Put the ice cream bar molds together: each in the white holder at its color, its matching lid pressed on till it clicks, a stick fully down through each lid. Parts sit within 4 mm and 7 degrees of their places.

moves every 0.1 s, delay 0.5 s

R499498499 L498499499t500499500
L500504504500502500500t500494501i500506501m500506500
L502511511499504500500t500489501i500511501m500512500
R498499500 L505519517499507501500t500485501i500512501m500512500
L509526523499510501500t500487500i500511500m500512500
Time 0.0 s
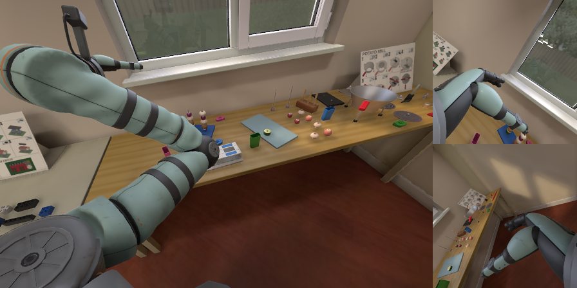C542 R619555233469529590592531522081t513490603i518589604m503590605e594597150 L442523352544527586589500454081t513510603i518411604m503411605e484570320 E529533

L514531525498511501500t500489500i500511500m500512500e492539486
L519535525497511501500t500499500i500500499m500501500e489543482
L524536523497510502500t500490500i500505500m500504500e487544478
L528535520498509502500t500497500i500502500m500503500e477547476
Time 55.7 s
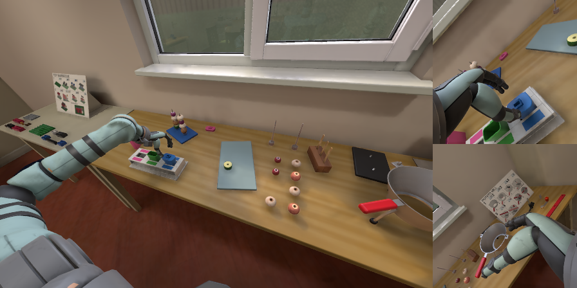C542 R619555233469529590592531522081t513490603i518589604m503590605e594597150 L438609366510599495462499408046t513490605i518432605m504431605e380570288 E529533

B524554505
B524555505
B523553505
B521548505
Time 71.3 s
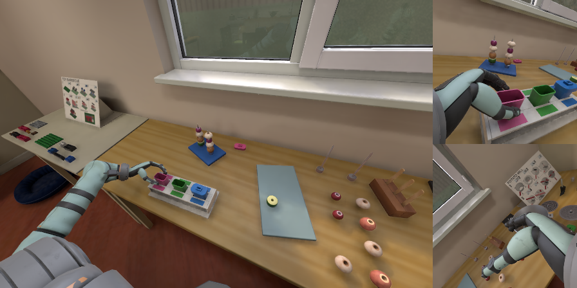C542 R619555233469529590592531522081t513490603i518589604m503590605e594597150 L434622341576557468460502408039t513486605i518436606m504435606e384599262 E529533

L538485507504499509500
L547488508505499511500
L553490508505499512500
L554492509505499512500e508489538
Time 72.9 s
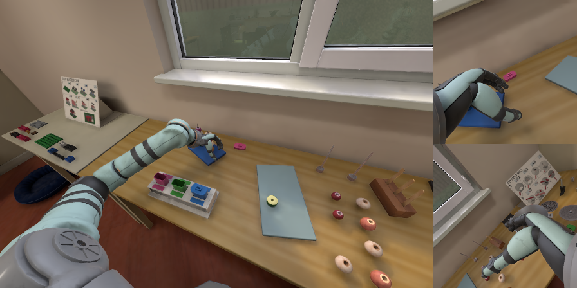C542 R619555233469529590592531522081t513490603i518589604m503590605e594597150 L496611363536592486463500407048t513491605i518430606m504430605e412589312 E529533

L508514536503498507500
L504510528502499505500
L501507518502500503500
L499503508
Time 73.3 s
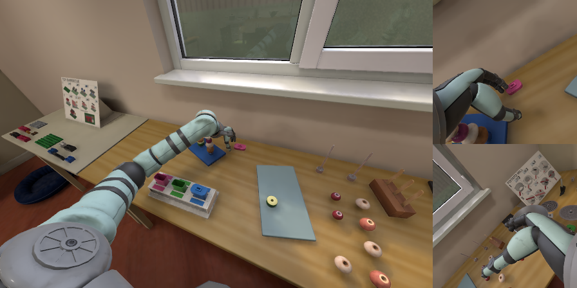C542 R619555233469529590592531522081t513490603i518589604m503590605e594597150 L508617379524597490464500407048t513491605i518430606m504430605e429589319 E529533

hold
hold
hold
hold
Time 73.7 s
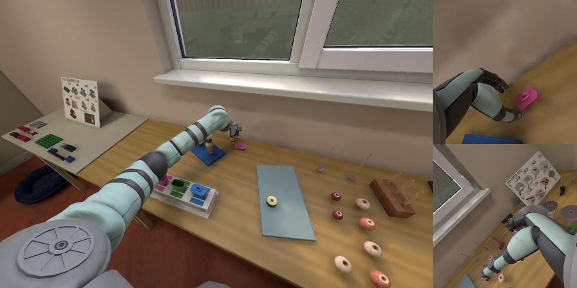C542 R619555233469529590592531522081t513490603i518589604m503590605e593597149 L513623394515599494466500406048t513491605i518430606m504430605e445585323 E529533

L503506498500499501500
L506513498
L507516497
L507517496
L506516497
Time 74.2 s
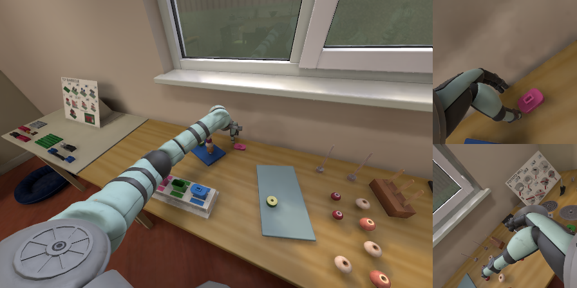C542 R619555233469529590592531522081t513490603i518589604m503590605e593597149 L513624397513599496466500406048t513491605i518430606m504430605e447585324 E529533

L506514497
L505510497
L503507498
L502504498
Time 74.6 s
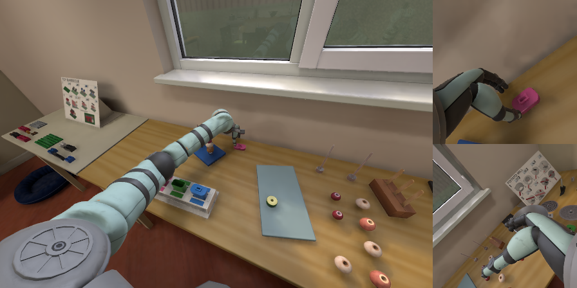C542 R619555233469529590592531522081t513490603i518589604m503590605e593597149 L516630396512599496467500406048t513491605i518430606m504430605e451587323 E529533

hold
hold
hold
hold
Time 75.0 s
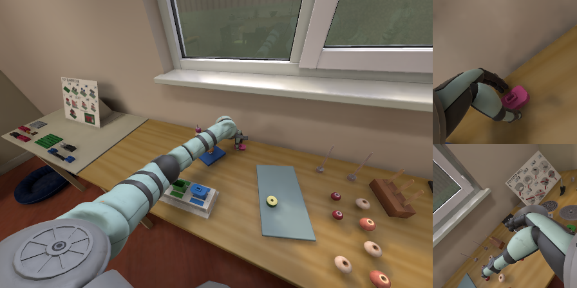C542 R619555233469529590592531522081t513490603i518589604m503590605e593597149 L518636395512599496467500406048t513491605i518430606m504430605e453588322 E529533

L498498500
hold
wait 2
Lt500496500i500505500m500505500
hold
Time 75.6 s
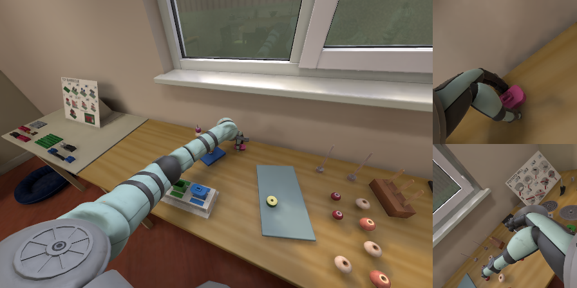C542 R619555233469529590592531522081t513490603i518589604m503590605e593597149 L519637395512599496467500406048t513491605i518430606m504430605e454589321 E529533

Lt500495500i500505500m500505500
Lt500496500i500505500m500505500
Lt500496500i500506500m500505500
Lt500495500i500506500m500506500
Lt500495500i500506500m500506500
Lt500498499i500502499m500501499
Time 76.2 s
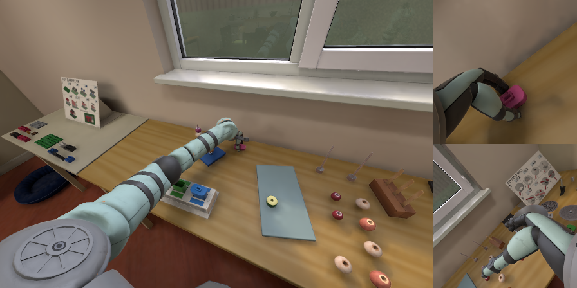C542 R619555233469529590592531522081t513490603i518589604m503590605e593597149 L519637395512599496467500406043t513489605i518434606m504434606e454589321 E529533

Lt501487497i500507498m500503498
Lt502477494i500513496m500506498
Lt502471491i499518495m500509497
hold
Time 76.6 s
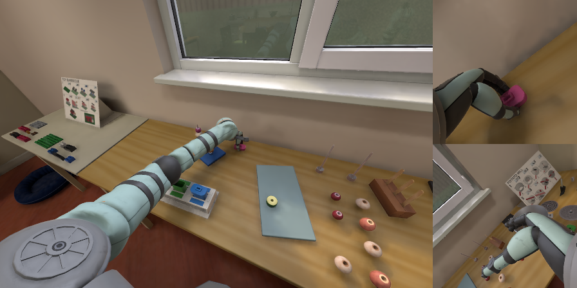C542 R619555233469529590592531522081t513490603i518589604m503590605e593597149 L519637395512599496467500406034t513485605i518439606m504439606e454589321 E529533

Lm500510497
Li500519494
hold
hold
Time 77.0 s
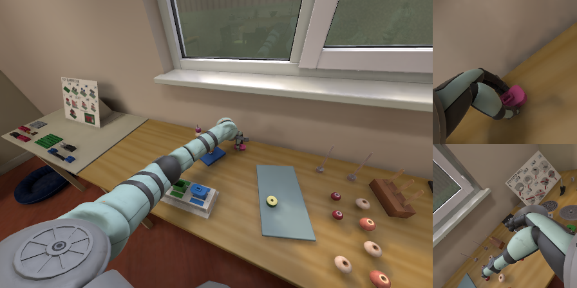C542 R619555233469529590592531522081t513490603i518589604m503590605e593597149 L519637395512599496467500406031t513483604i518441605m504440605e454589321 E529533

hold
hold
hold
hold
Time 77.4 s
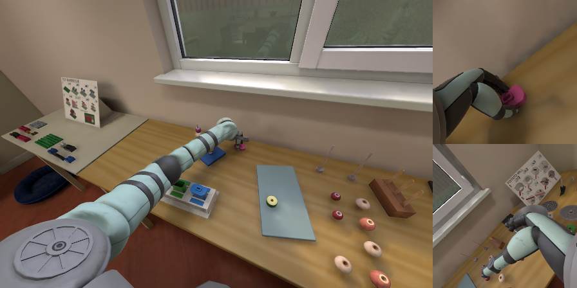C542 R619555233469529590592531522081t513490603i518589604m503590605e593597149 L519637395512599496467500406030t513483604i517441605m503440605e454589321 E529533

L498494498
L497488496
L495482491499500500500
L491478483
L486476475499501499500
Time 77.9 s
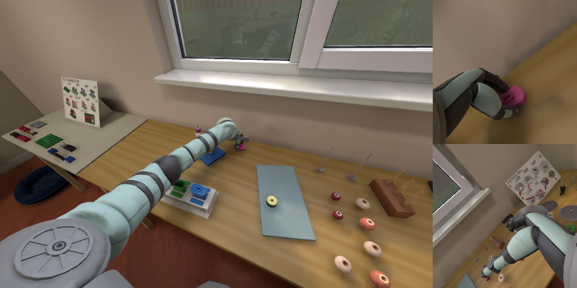C542 R619555233469529590592531522081t513490603i518589604m503590605e593597149 L519637395512599496467500406030t512483604i518441605m504440605e454589321 E529533

L481476467498501499500
L476478462497501500500
L471481460497501500500e458499493
L468483460496502500500
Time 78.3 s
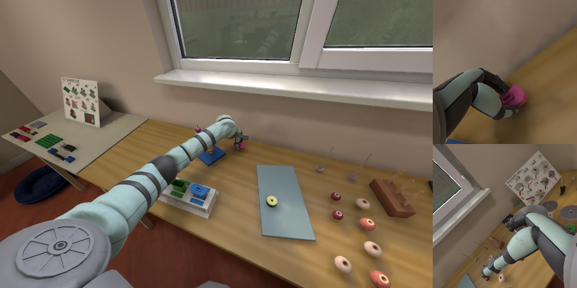C542 R619555233469529590592531522081t513490603i518589604m503590605e593597149 L517631391512599495467500406030t512483604i518441605m504440605e448589321 E529533

L465485463496502500500
L461487466496502500500t504473492
L458488470
L455489474496501500500
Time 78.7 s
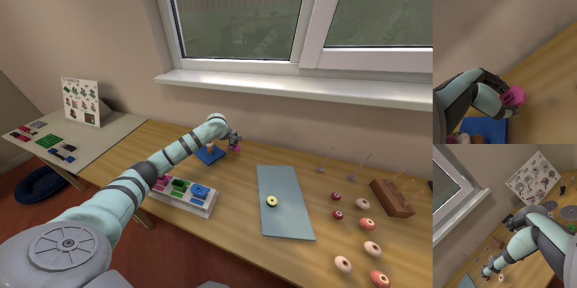C542 R619555233469529590592531522081t513490603i518589604m503590605e593597149 L509622378513599493466498406030t512483604i518441605m504440605e435591319 E529533

L452491477496501500500
L450492481496501500500e457479473
L449493485496501500500e461478471
L448494487496501500500e464476469
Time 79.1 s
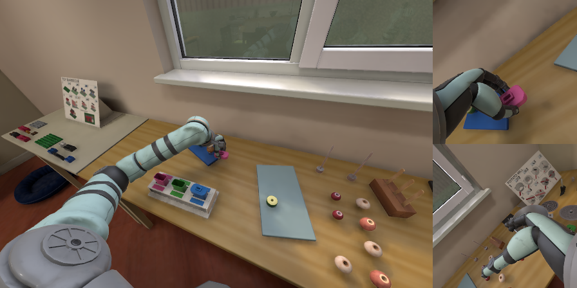C542 R619555233469529590592531522081t513490603i518589604m503590605e594597150 L491616361513599489463494407030t513483604i518441605m504440605e410587312 E529533

L448494489497501500500e468480466
L448495490497501500500e474488465
L447496491497501501500e478493465
L450497491497501501500e483499467
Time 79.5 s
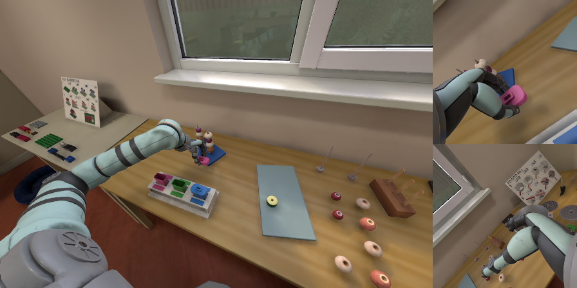C542 R619555233469529590592531522081t513490603i518589604m503590605e594597150 L470613353513598484462490408030t514483605i518441605m504441605e391577301 E529533

L454497490
L461498491498500500500
L471498492498500500500
L481498495
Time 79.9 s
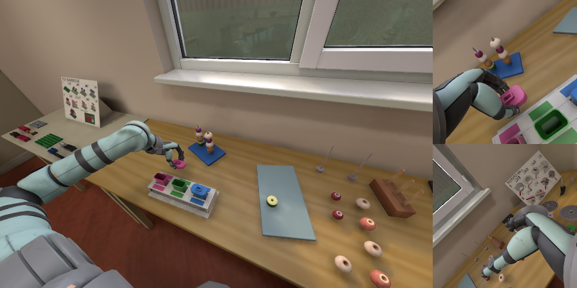C542 R619555233469529590592531522081t513490603i518589604m503590605e594597150 L450611349513597480461487409030t514483605i518441605m504441605e381572289 E529533

L492499498499500501500
L498499499
hold
Lt502472491
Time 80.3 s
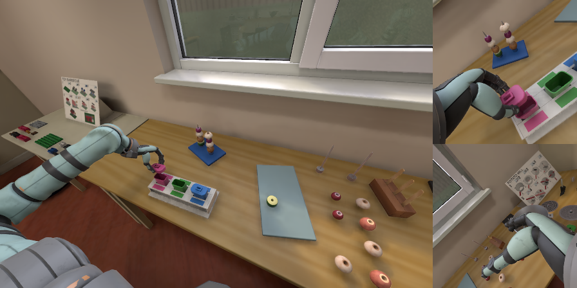C542 R619555233469529590592531522081t513490603i518589604m503590605e594597150 L432611345513596477460484410030t514483605i518441605m504441605e375573276 E529533

hold
hold
L501499499
hold
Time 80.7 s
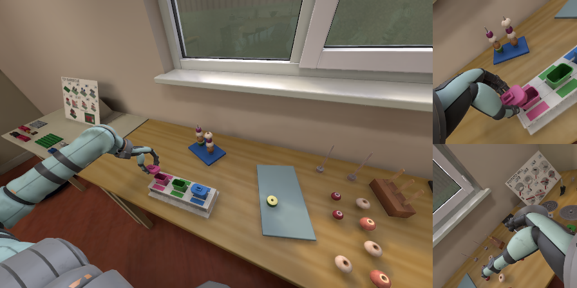C542 R619555233469529590592531522081t513490603i518589604m503590605e594597150 L429611345513596476460482410030t514483605i518441605m504441605e374573273 E529533

L500498499
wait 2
L505502497
L510506495501499500500
L512508495
L511507495
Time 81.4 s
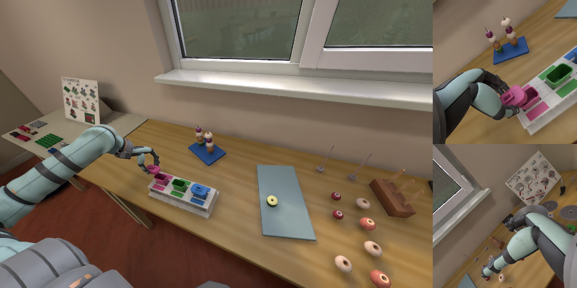C542 R619555233469529590592531522081t513490603i518589604m503590605e594597150 L429611345513596476460482410030t513483604i518441605m504441605e374572273 E529533

L507506497501500499500
L502505499
L500503499
L499501498
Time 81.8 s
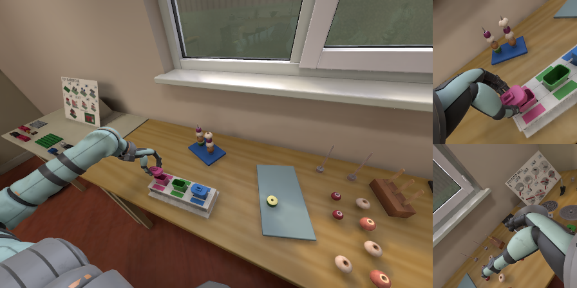C542 R619555233469529590592531522081t513490603i518589604m503590605e594597150 L432614343513596476461483410030t513483604i518441605m504441605e374574273 E529533

L500500496
L502499493501500500500
L501499493505500500500
L500499495509500500500e502516485
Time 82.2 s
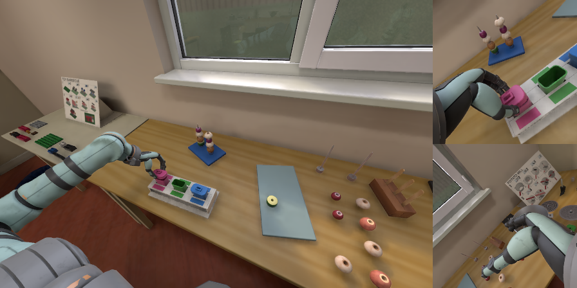C542 R619555233469529590592531522081t513490603i518589604m503590605e594597150 L434616343513596477461484409030t513483604i518441605m504441605e375576273 E529533

L500500496511500500500
L500500497511500501500
L499501499507500501500
L499501501504500500500
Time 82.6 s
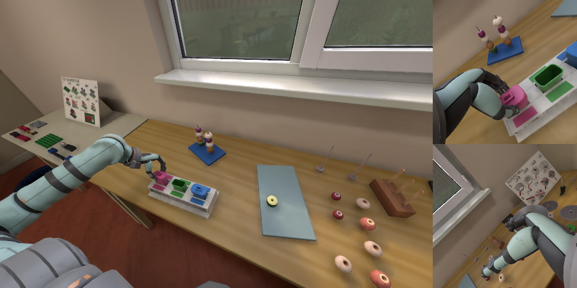C542 R619555233469529590592531522081t513490603i518589604m503590605e594597150 L435617341513597479461485409030t513483604i518441605m504441605e374576272 E529533

L500500501
L500499500
hold
hold
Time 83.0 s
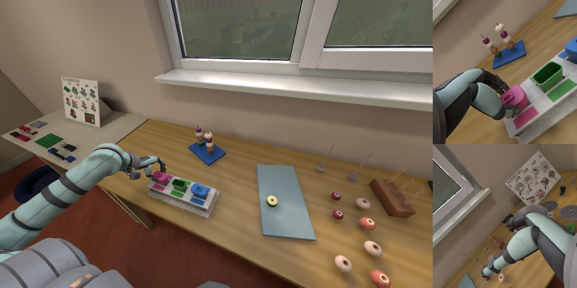C542 R619555233469529590592531522081t513490603i518589604m503590605e594597150 L435618341513599494461499408030t513483604i518441605m504441605e376584264 E529533

L500501499t502471490i498520493
L500504499
L500506499
L499507499m501510496
L499509500
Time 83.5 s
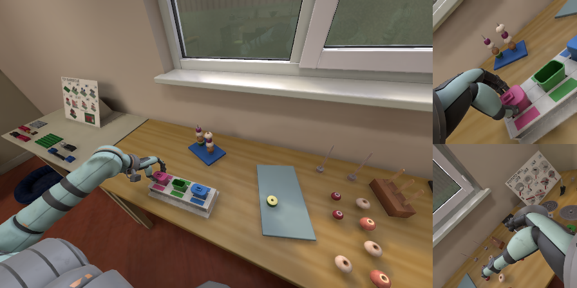C542 R619555233469529590592531522081t513490603i518589604m503590605e594597150 L435618341513599496461501408030t513483604i518441605m504441605e376585263 E529533

L499510500
hold
hold
L499505500t502477494i501515496m500507499
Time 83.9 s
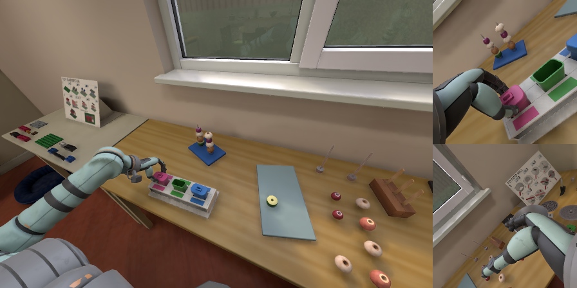C542 R619555233469529590592531522081t513490603i518589604m503590605e594597150 L435619341513599496461501408030t513483604i516441605m503441605e376586263 E529533

L499501500t500492499i500505499m500502500
L499500500t500501500i499500500m500499500
Lt500501500i499499500
Lt500501500i500498500m500498500
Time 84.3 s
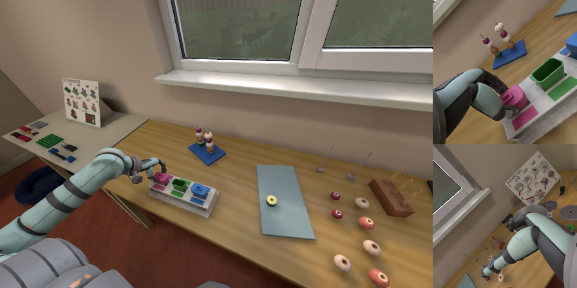C542 R619555233469529591592531522081t513490603i518589604m503590605e594597151 L435620342513599496461502408030t513483604i516442605m504441604e376587264 E529533

L499500499t500502500i500498500m500498500
Lt500505500i500494500m500494500
Lt500505500i501493500m500493500
Lt500503500
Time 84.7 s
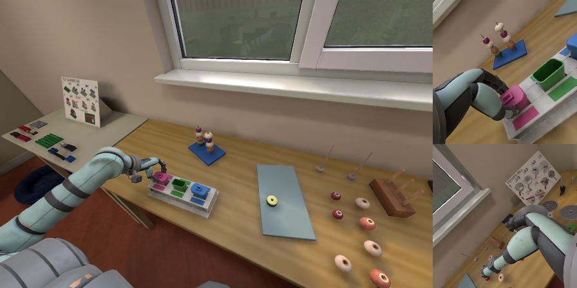C542 R619555233469529590592531522081t513490603i518589604m503590605e594597150 L435619341513599496461501408032t513485604i516441605m504440605e376586263 E529533

hold
R499499500501500501500 Li501499500
R496499502503498503500e497502499
R492500505507495507500e493504496 Lt500499500
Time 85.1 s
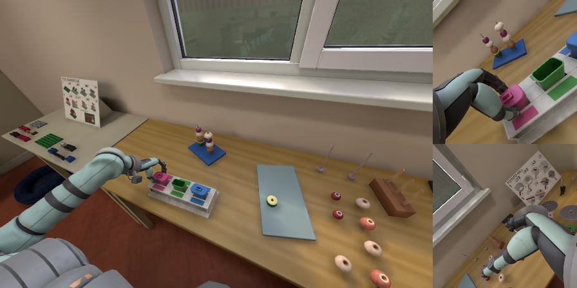C542 R619555233469529590592531522081t513490603i518589604m503590605e594597150 L435620341513599496461501408038t513488604i516437605m504437605e376586263 E529533

R488500507511493512500e489507495
R485498509517492518500e484510495
R484493508522491525500e479511493
R487488504527491532500e475512492
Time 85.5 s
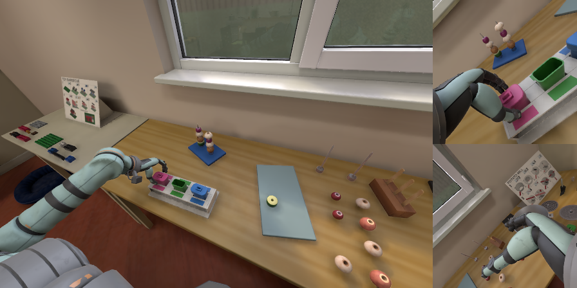C542 R618555233468528591592532523081t513490603i518589604m503590605e594597150 L435620341513599496461501408046t513491604i517432605m504432605e376586263 E529533

R495484497532494540500e470513491
R508483488535497547500e467513490
R523487479537501554500e464512491
R539498470538505559500e462511491
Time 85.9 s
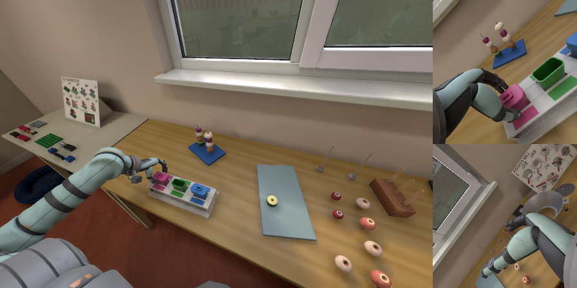C542 R613554237457507590583542537081t513490603i518589604m503590605e589600148 L435620341513599496461501408046t513490604i518432605m504432605e376586263 E529533

R551516463537509562500e461508492
R555538458535512564500e461506493
R551558456532514563500e461504495
R540574457528515560500e464502495
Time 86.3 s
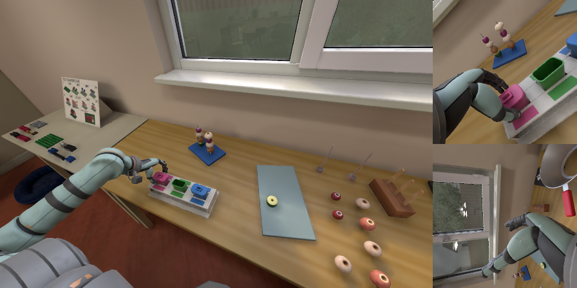C542 R612546236465442573548556567081t513490603i518589604m503590605e577605144 L435620341513599496461501408046t513490604i518432605m504432605e376586263 E529533

R526580462523515555500e468499496
R512579468518514548500e473498497
R500569475514513540500e478497498
R494554482510510531500
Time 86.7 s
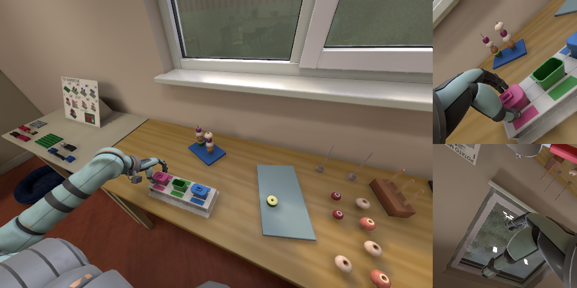C542 R635552219545415528512536592081t513490603i518589604m503590605e561609141 L435620341513599496461501408046t513490604i518432605m504432605e376586263 E529533

R494535489506506520500
R496517495503503510500
hold
hold
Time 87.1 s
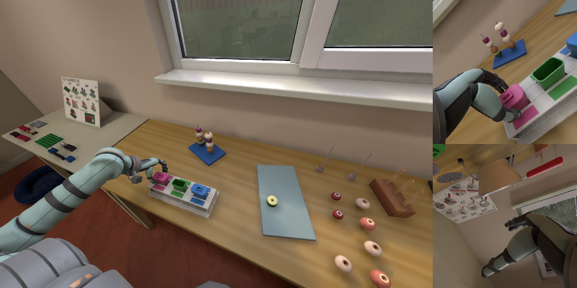C542 R649588201596473489515510598081t513490603i518589604m503590605e546610140 L435620341513599496461501408046t513490604i518432605m504432605e376586263 E529533

hold
hold
hold
R501498499
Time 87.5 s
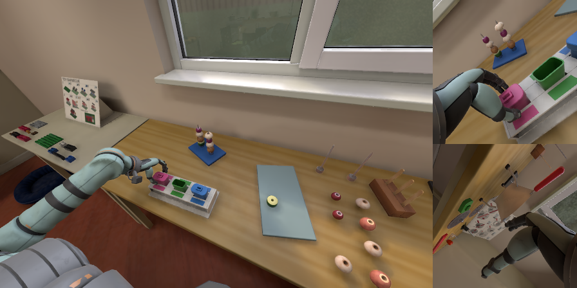C542 R646607196597507477523505597081t513490603i518589604m503590605e541609140 L435620341513599496461501408046t513490604i518432605m504432605e377586263 E529533

hold
R501498499
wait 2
R503500501501501504500t500502501i500498501m500498500 L500492499
R507502503502501508500t500507501i500493501m500492500 L500484499
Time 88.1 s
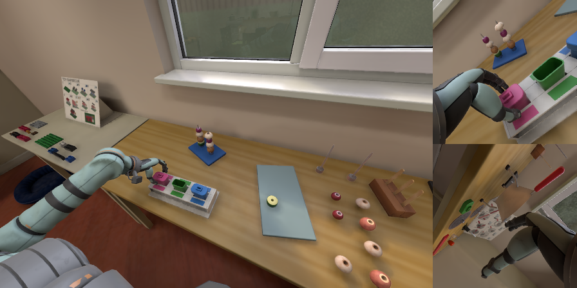C542 R646606196597507477523505597081t513490603i518589604m503590605e541608140 L435620341513599496461501408046t513490604i518432605m504432605e377586263 E529533

R511503504503500511500t500511501i500489501m500488500 L501479500e496490505
R513504505504501514500t500513500i500488500m500488500 L502476500e496489506
R515504506505501517500t500512500i500489500m500488500 L501477499e496488505
R516505506505501518500t500503500i500499500m500498500 L500481499
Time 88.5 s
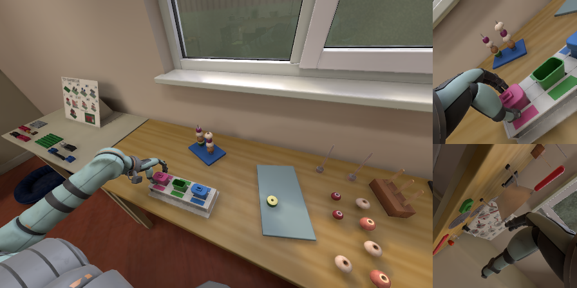C542 R647606195597508477523505597081t513490603i518589604m503590605e543608139 L435620341513599496461501408046t513490604i518432605m504432605e376585263 E529533

R516505505504501518500t500514500i500491500m500494500 L500489499
R516505504505501518500t500503500i500497500m500497500 L500495500
R517504503505501518500t500512499i500494500m500496500
R517503502505501518500t500497500i500501500
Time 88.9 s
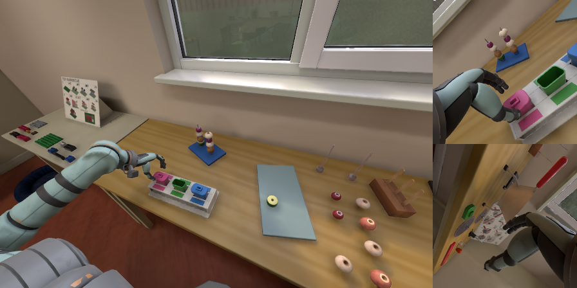C542 R651609198593527476523504597062t513502604i518576605m503577605e556604136 L435611341513599496461501408046t513490604i518432605m504432605e374580265 E529533

R517504500505501518500i500501500e530477499
R516504499505501518500e528477501
R516503498505501518500e527475501
R516502498505501518500e526475503
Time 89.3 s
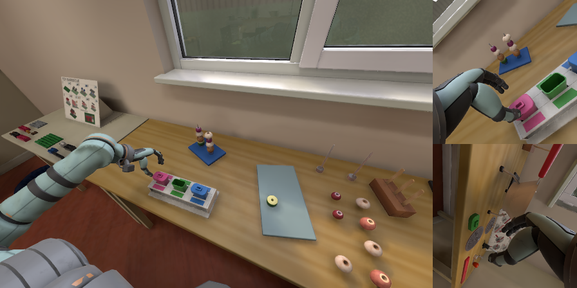C542 R657612200584550478524503597046t513511605i518569606m504571605e568599134 L435607341513599496461501408046t513490604i518432605m504432605e374578266 E529533

R516502498506501518500e524478506
R515502498506501518500e523482509
R515503498505501518500e523485512
R514503499505501518500e522490515
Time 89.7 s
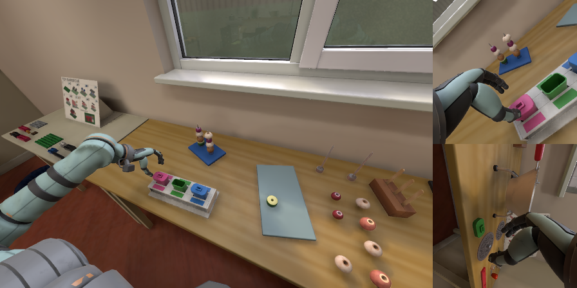C542 R664615200567572481525503597048t513510605i518570606m504570605e581589133 L435607341513599496461501408046t513490604i518432605m504432605e374578266 E529533

R514502501506502518500
R514503503506502518500
R513505506505501518500
R513506509505501517500
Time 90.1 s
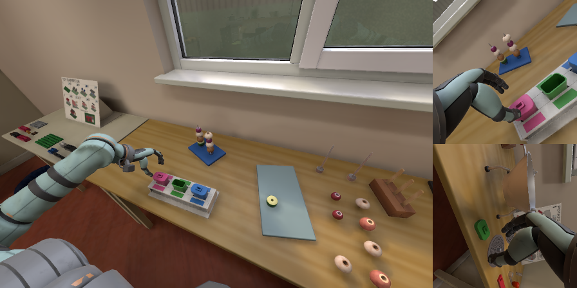C542 R671618199541590488526502597049t513509605i518570606m504570605e595577137 L435607341513599496461501408046t513490604i518432605m504432605e374578266 E529533

R512506511505501516500
R509505512505501514500
R507504511504501510500
R505503509502501507500
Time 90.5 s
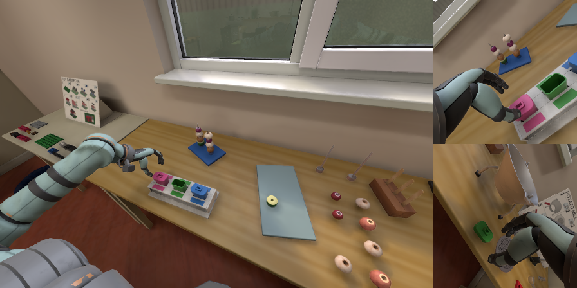C542 R676620200518598494527501596049t513509605i518570606m504570605e602575143 L435607341513599496461501408046t513490604i518432605m504432605e374578266 E529533

R502501505501500504500
L499499499
hold
hold
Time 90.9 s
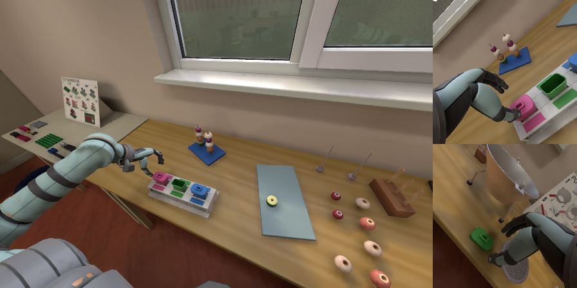C542 R681623205493600502528500596049t513509605i518570606m504570605e612575157 L435607341513599496461501408046t513490604i518432605m504432605e373578266 E529533

hold
hold
R498499500 L499499500
hold
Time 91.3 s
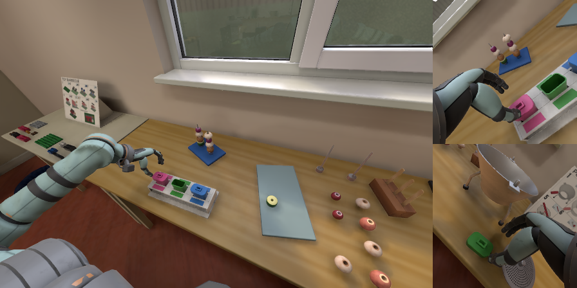C542 R682624208486599504528500596049t513509605i518570606m504570605e615576164 L435607341513599496461501408046t513490604i518432605m504432605e373578266 E529533

hold
R499498499
hold
R499499500500501500500
R496504500
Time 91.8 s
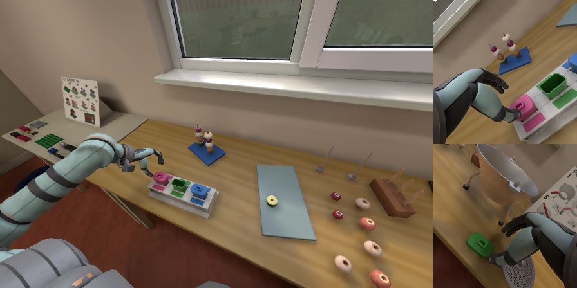C542 R682625208486599504528500596049t513509605i518570606m504570605e615576163 L435607341513599496461501408046t513490604i518432605m504432605e373578266 E529533

R493510500500502500500
R491514501500503500500
R491516502
R491515502500501500500
R493512501 L499499500
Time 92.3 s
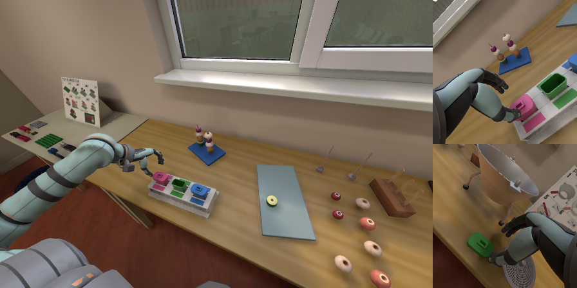C542 R682625208486599504529500596049t513509605i518570606m504570605e614576163 L435607341513599496461501408046t513490604i518432605m504432605e373578266 E529533

R494510501
R495507501
R497503500
R498500500
